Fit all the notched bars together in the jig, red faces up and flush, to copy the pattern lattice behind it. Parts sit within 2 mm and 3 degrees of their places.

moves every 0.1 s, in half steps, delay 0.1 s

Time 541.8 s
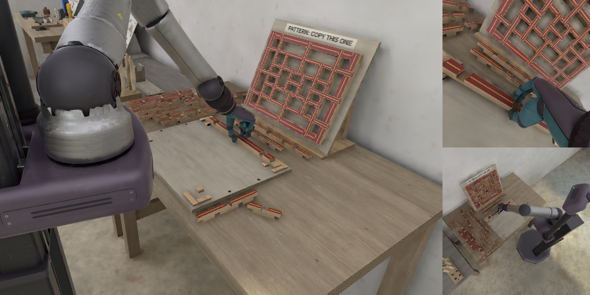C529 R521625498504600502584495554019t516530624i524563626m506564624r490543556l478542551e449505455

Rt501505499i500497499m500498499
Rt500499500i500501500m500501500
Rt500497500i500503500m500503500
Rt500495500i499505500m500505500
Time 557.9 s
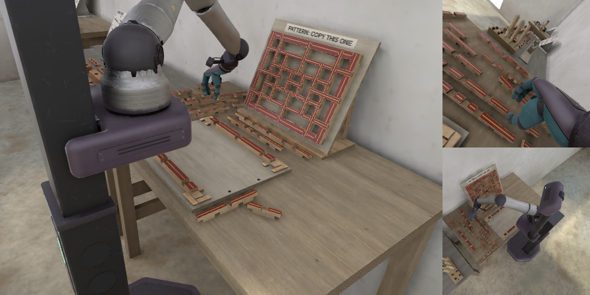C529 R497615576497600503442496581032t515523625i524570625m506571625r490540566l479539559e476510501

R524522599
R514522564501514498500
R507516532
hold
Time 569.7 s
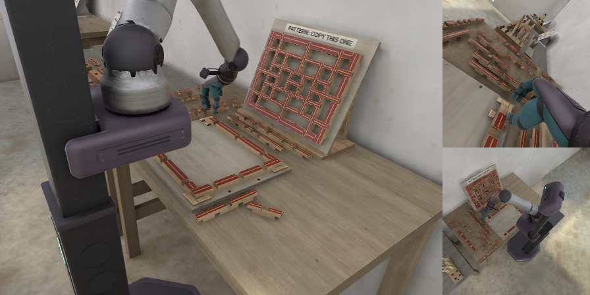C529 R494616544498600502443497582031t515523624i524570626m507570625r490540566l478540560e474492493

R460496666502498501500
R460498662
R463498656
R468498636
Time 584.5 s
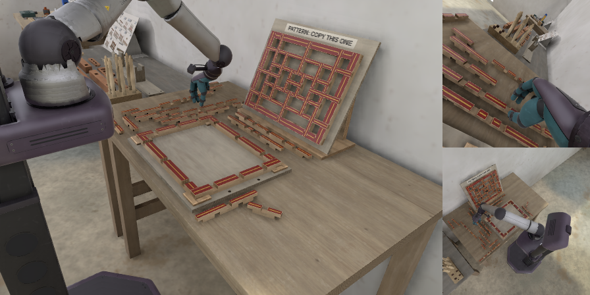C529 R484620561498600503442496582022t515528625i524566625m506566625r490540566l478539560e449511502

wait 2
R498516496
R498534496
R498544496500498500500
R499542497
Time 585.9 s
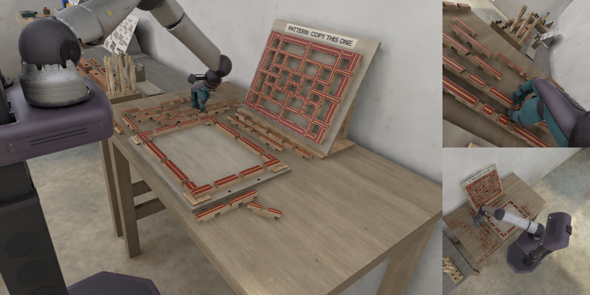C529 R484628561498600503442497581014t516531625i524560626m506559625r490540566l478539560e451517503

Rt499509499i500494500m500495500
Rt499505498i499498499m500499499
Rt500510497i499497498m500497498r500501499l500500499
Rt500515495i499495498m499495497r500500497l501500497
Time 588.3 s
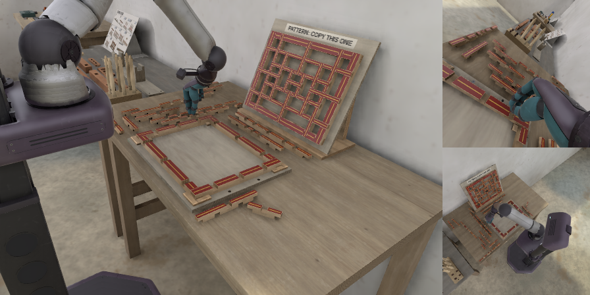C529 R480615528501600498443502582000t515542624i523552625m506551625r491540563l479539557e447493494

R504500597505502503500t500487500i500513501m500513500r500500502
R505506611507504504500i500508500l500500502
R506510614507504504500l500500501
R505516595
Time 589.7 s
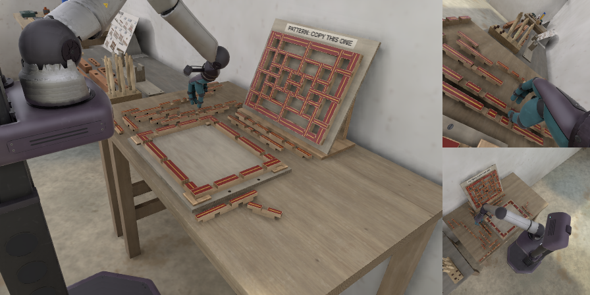C529 R482619556497600503445496583022t515528624i524565625m506566625r490540566l479539560e448507501

R497516498
R497534498501500498500
R498546499
R500542500
R499532497
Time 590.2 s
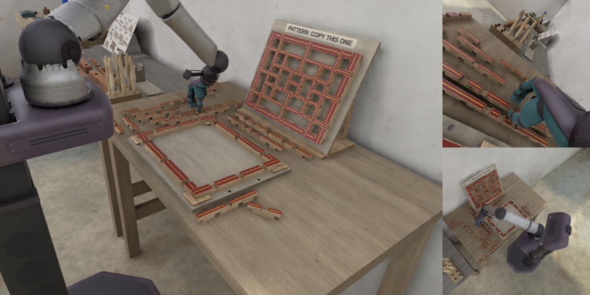C529 R481625556498600503445496583022t515528624i524565625m506566625r490540566l479539560e449511502

R499522497
R499514497
Rt500505500i500494500m500495500
R499506497
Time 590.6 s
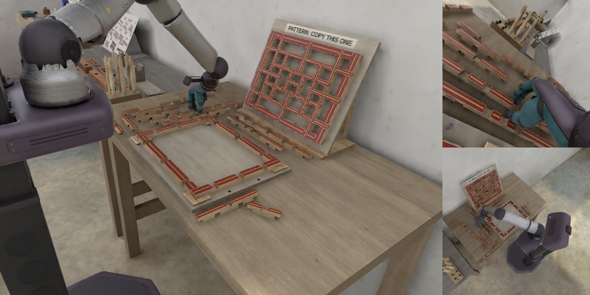C529 R481628556498600503445496583021t516528624i524565626m506565625r490540566l479539560e450513503

Ri500494500m500495500
Rt499505500i499494500m500495500
Rt499506500i499494500m500495500
Rt499507500i500499500m500495500
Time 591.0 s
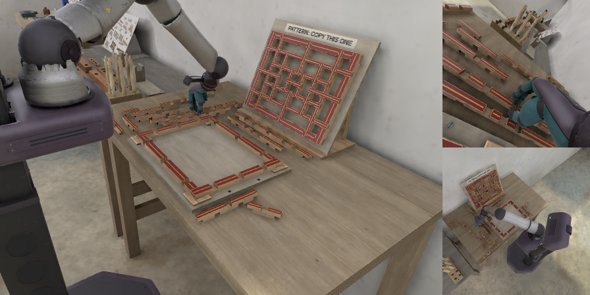C529 R482628556498600503445497583013t516530625i524558626m506559625r490540566l479539560e450513503

Rt499502499i500500499m500495500
Rt500508498i499495499m500498499
Rt500513496i499492498m500497497r500501498l500500498
Rt500518495i498491497m499495497r500500497
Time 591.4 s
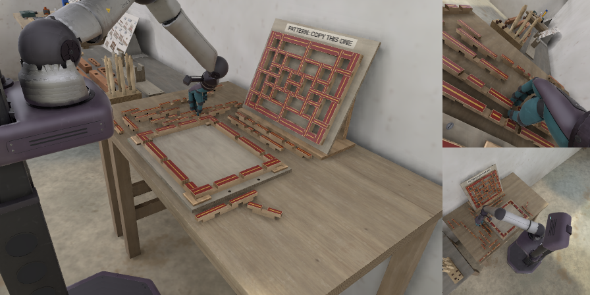C529 R481628556498600503445497583011t516530625i524556626m506556626r490540566l479539560e450513503

R497502498l501500497
R497480498r500500497
R497454494r500500497l501501497
R497428461t502517495r500500497
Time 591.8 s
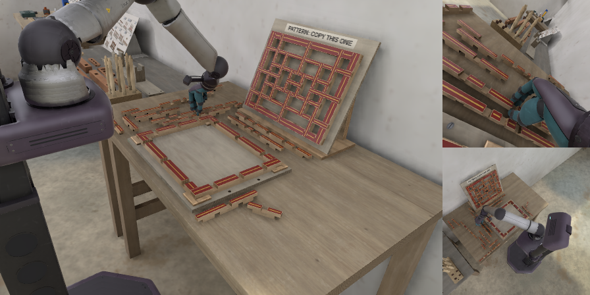C529 R481627556498600503445497583009t515532625i523555626m506556625r490540562l479539556e449511502

R494420423498500499500
R490440381495500497500m500494497r500500497l500500498
R487466359493500496500
R486486344491502495500
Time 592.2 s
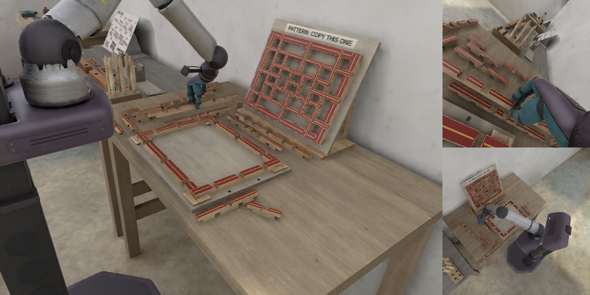C529 R480616543500600502445498583009t515532625i523556626m506556625r491540559l479540553e447497497

R488494345491508495500r499501499l500501498
R489498362492526498500
R490498386494548499500
R490500402494564499500r500501499l500501499
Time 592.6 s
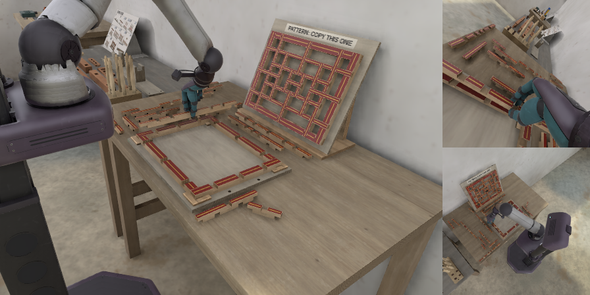C529 R478615519502600498452503588009t515532625i523555626m506556625r490541557l479541551e447488491

R493498408494572499500e488464477
R493498408494574499500
R495498409493574500500r500502499
R495498409493574500500
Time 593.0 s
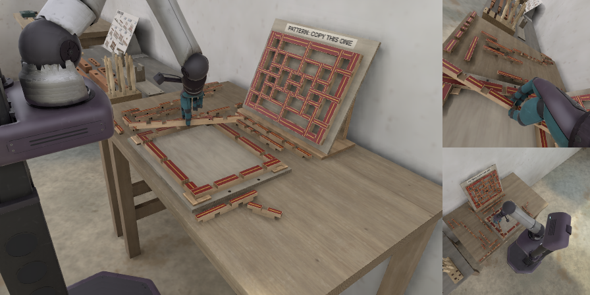C529 R477615504501600494492506599009t515532625i523555626m506556625r490542556l478542551e446482487

R495500409493574500500
R494500411495572501500e487492499
R492500410495572501500
R494500411495574501500
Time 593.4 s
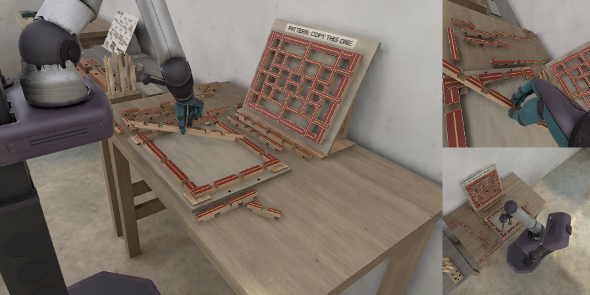C529 R476615489496600491534509594009t515532625i523555626m506556625r490543556l478542550e444480486

R494502411495574501500
R494506414495570501500
R494508418496564502500
R495512433496550502500
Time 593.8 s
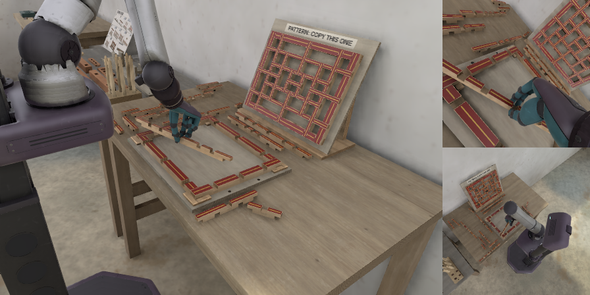C529 R475615476492599491566512574009t515532625i523556626m506556625r490543556l478542550e443481487

R496512447497534501500
R498510467497518501500e507522516
Re503516511
R500504493
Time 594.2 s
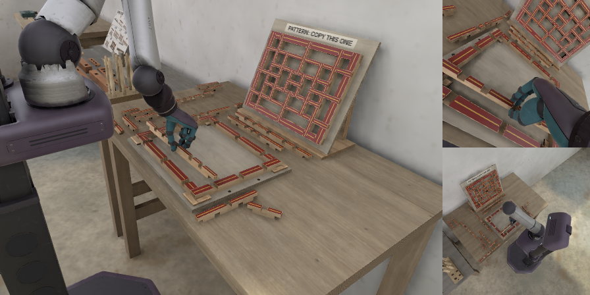C529 R474618467488599492581514556009t515532625i523555626m506556625r490543556l478542550e446485489

hold
hold
hold
hold
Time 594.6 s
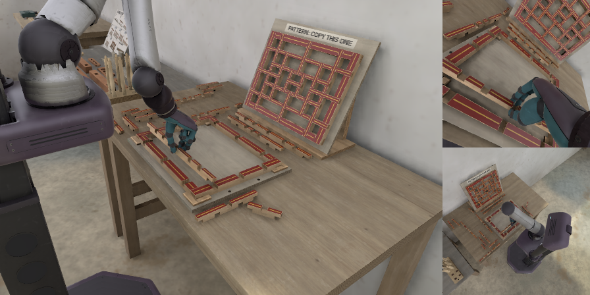C529 R474618466488599491582514556009t515532625i523555626m506556625r490543556l478542550e446485490

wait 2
R504508500500502500500
R508516502499506502500t503516495m500493497
R508520502
R504520500
R504516498
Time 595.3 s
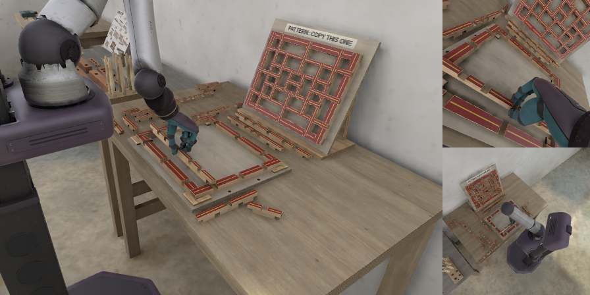C529 R475620467488599491583515554009t516532625i523556626m507556625r490543556l478542550e447487491

R502512497
R503508499
R504506500
R506504501
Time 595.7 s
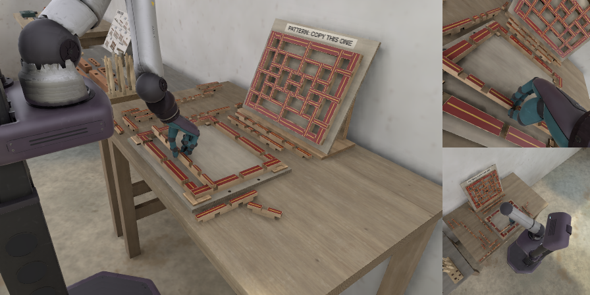C529 R476623467487599491583515554009t516531625i523555626m507556625r490543556l478542550e448490492

R505504503501500498500
R502504501509500489500
R495506497516500479500
R492506493518500476500
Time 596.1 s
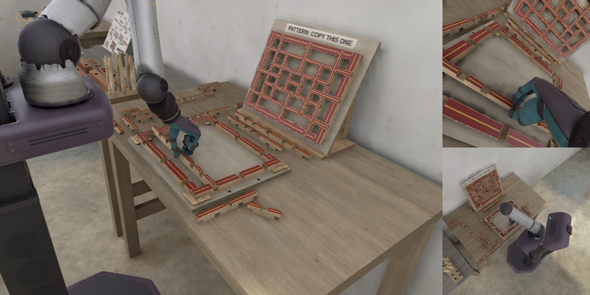C529 R476623468490599493583512554009t516531625i523555626m507556625r490543556l478542550e448494495

R493508492515500478500
R497508494
R499508495
R499508495
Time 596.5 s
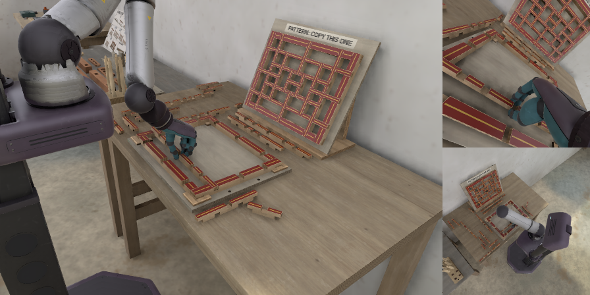C529 R476624467501600501584498554009t516531625i523555626m507556625r490543556l478542550e449503499

Rt502513497i499495499m499495498
Rt501504499i500498499m500498499
Rt500499500i500501500m500501500
R499506497t500497500i500503500m500503500
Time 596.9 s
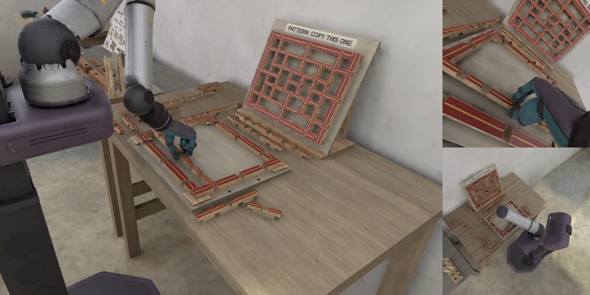C529 R476625467502600501584498554010t516531625i524556626m507557625r490543556l478542550e449504500

Rt500495500i500505500m500505500
Rt499495499i500508499m500507500r500498504l500499504
Ri500506499m500505500l500499503
Ri500503500r500498507l501498505
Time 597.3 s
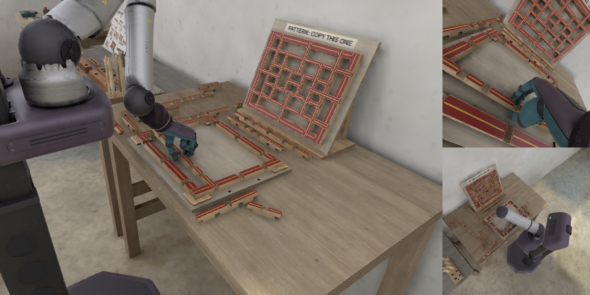C529 R476625467501600501584498554021t516526624i524563625m507563625r490542558l478541553e449504500

Rt499500500r500500504l500499502
Rt500501500r500500504l500500502
Rt500502500l500500502
Rt500502500r500500502
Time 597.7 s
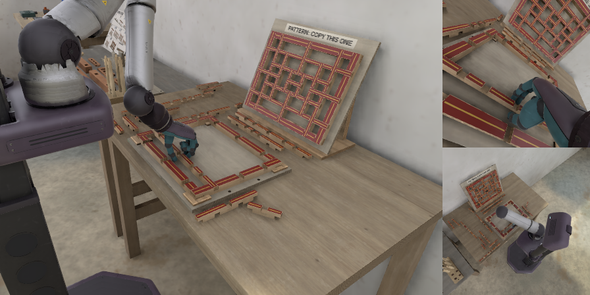C529 R476625467501600501584498554023t515526624i524564626m507564625r490541564l478540556e449504500

Rr500500502l500500502
hold
Rt500501500r500499501l500500501
R499498497501498498500
R498496496503496499500l501499501
R496496495505496499500t500502500
R494496494507496500500e512516500
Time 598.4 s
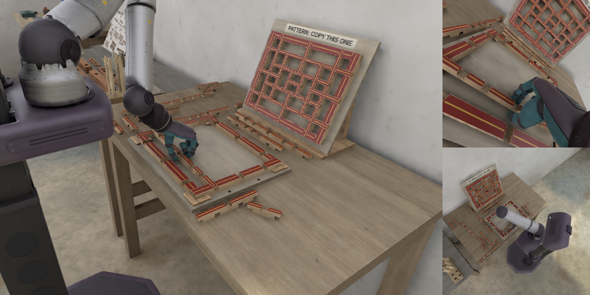C529 R476625467502600502583497555021t515528624i524564626m507564625r490540566l479539559e450505500

R496496495507496500500e511516502
hold
hold
hold
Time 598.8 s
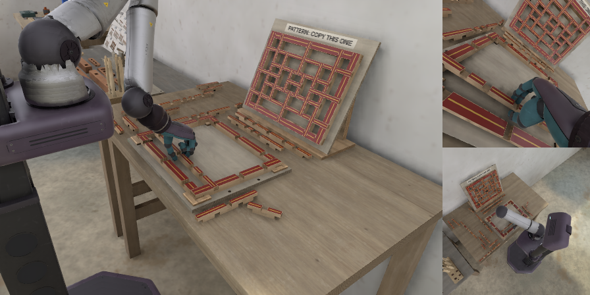C529 R475625467502600505582495557020t515529624i524564626m507564625r490540566l479539559e451507500

hold
Rt500504500i500494500m500495500
hold
Rt500504500i500494500m500495500
Rt500504500i500498499m500495500
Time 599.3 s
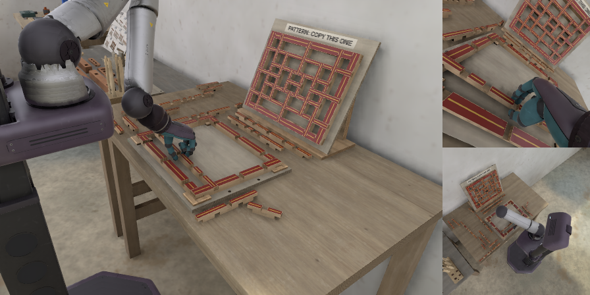C529 R475625467502600505582495557012t515532624i524560626m507560625r490540566l479539559e451507500

Rt500502499i500497499m500499499
Rt500506498i499495498m499497498r500501498l500500499
Rt501511496i499493498m499495497r500500497l500500497
Rt501512496i498493498r500500497l501500497
R499498497m500494498r500500497
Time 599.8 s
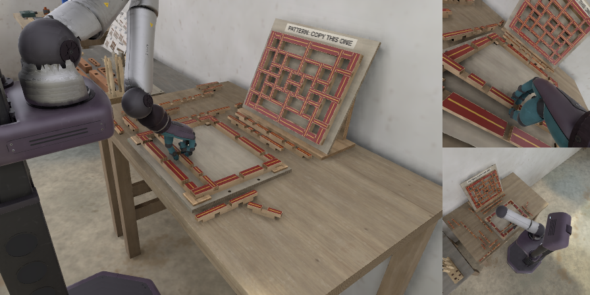C529 R475625467502600505582495557010t515534624i524558626m506559625r490540564l479539557e451507500

R499490497498500499500i499493498r500500497l501501498
R499480497497500498500r500500497l500500498
R499472497495500497500r500500497l500500498
R498470499494500499500r500500497l500500498
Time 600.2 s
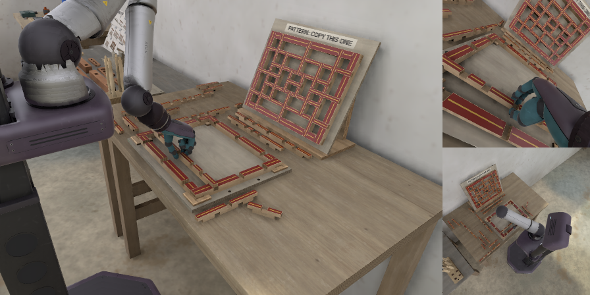C529 R475622467503600504582495557009t515534624i524558626m506558625r491540560l479539554e449503499

R499478497492500507500
R501484498488500516500r499501498l500501498
R502490497485500522500
R504490498484500523500
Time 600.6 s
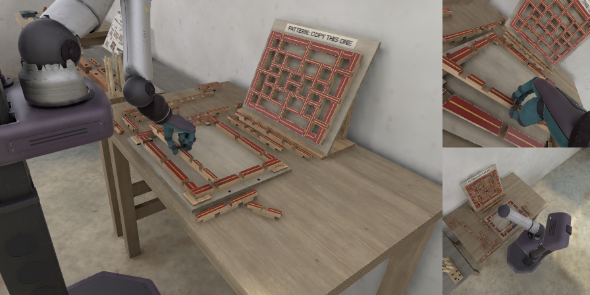C529 R475620467498600499582502557009t515534624i524558626m507558625r490541558l479540552e447496497

R502494497488500516500r500501499l500501499
R502496497
hold
Rr500502499l500501500
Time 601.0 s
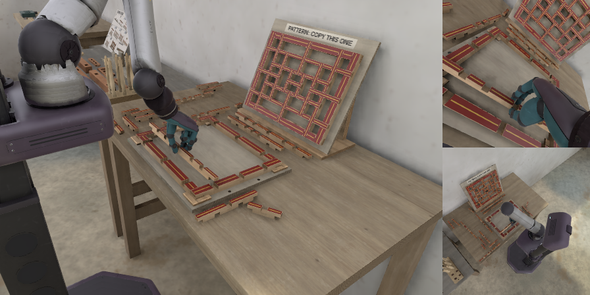C529 R475619466489599493581513556009t515534624i524558626m507558625r490541557l478541551e446487491

R499500497
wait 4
R499506497501502498500
R499514497
R499520497501502498500
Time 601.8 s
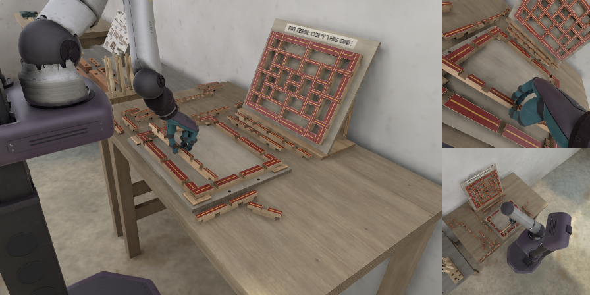C529 R475620466489599493582513556009t515534624i524558626m507558625r490543556l478542551e447489492

R499520497e505536519
R500518496
R499514497
R503510499
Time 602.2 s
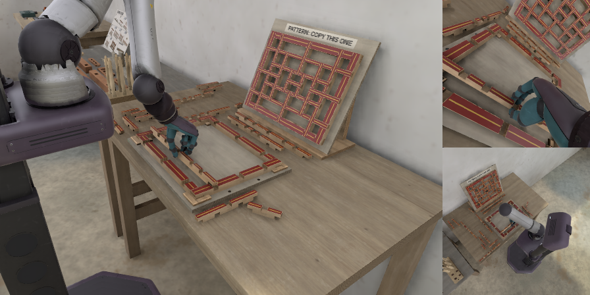C529 R475623466490599493582512556009t515534624i524558626m507558625r490543556l478542551e448494495

R503504502
R506502501
R503500502504500498500
R501502498509500489500
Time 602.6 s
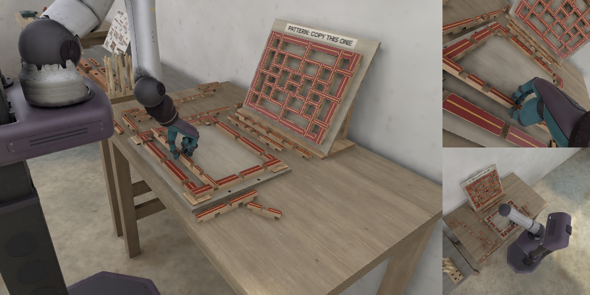C529 R476624467490599493582512556009t515534624i524558626m507558625r490543556l478542551e448495495

R496502495516500479500
R494504494517500475500
R495508493515500478500
R495508493
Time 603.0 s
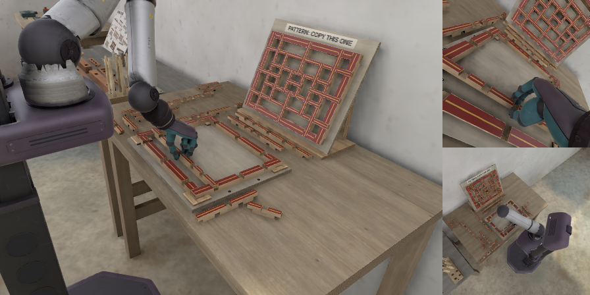C529 R476625467499600500583501556009t515533624i524558626m506558625r490543556l478542551e449502499

R497508494
hold
R499506497501500498500t501509498i498495498m500496498
Rt500503499i499498499m500498499
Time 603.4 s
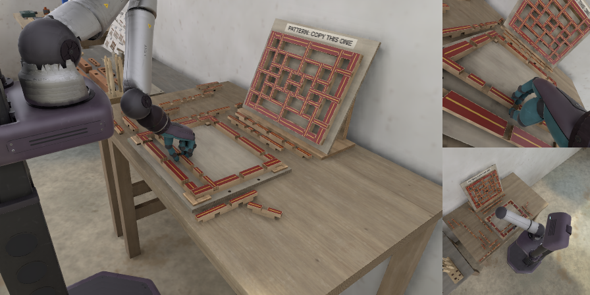C529 R476625467504600504583495556009t516534624i524558626m507558625r490543556l478542551e450508501

Rt500498500i500501500m500501500
Rt500496500i501503500m500503500
Rt500495501i500503500m500503500
hold
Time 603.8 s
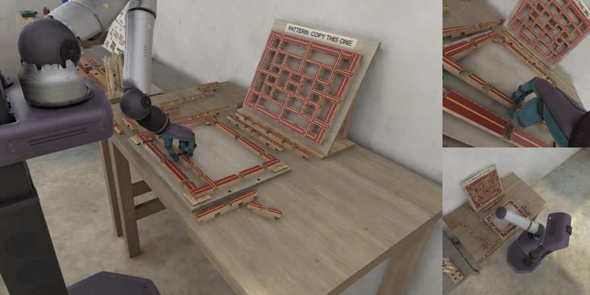C529 R476626467505600504583494556012t516533623i524560626m507561626r490543556l478542551e450508501

Rt500495501i500501500
Rt500494501
hold
Rt500493502
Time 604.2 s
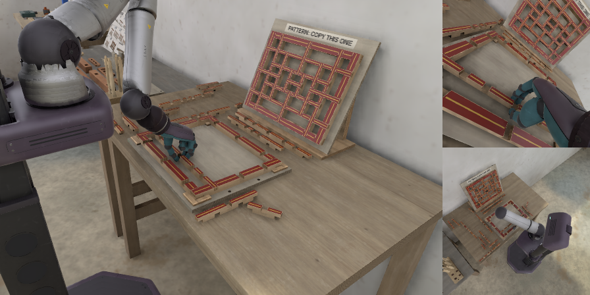C529 R476626467505600504583494556014t516533623i524562626m507563626r490543556l478542551e450509501

Rt500492502
hold
Rt500491502
R498490496t499489502i500501500m500502500e493488500
R499462497t499488502e479454488
R520444514i500501500e469416473
R558438540502500497500t500504500i500503500m500501500r500499502l500500502e466398459
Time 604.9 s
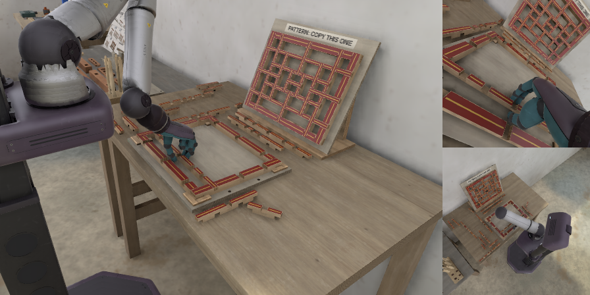C529 R476623467505600504583494556026t515522625i524563626m507564626r490543556l478542551e448502500

R593454567503500495500t500507500r500498506l501498505e476412458
R618472584505500491500r500499504l501497504e490444469
R630486591505500491500i499500500r500497504l501498504e507474481
R635494594505500491500r500498504l500500503e518496489
